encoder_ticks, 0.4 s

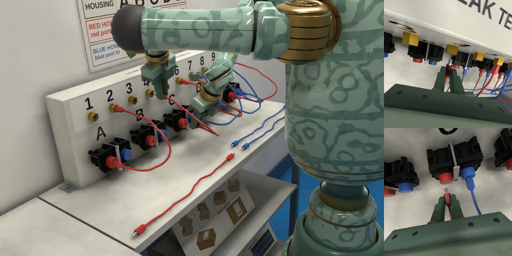R joints 103 -5 -131 95 -140 68 -80, 481 27 85, 51 0 -86, 0 -100 0, 15. L joints 102 34 -104 96 -110 70 -136, 541 108 206, 21 -26 -94, -1 -96 26, 13. Torso joints 355. Base. Camera -204 913 554, 57 -72 -40, -80 -60 -6
3223,1986,558,3127,455,2817,1137,15,3205,2437,868,3137,800,2848,500,13,355,0,0,2048

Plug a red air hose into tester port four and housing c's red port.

3219,1993,559,3121,459,2807,1131,0,3207,2431,871,3112,829,2863,456,0,355,0,0,2048
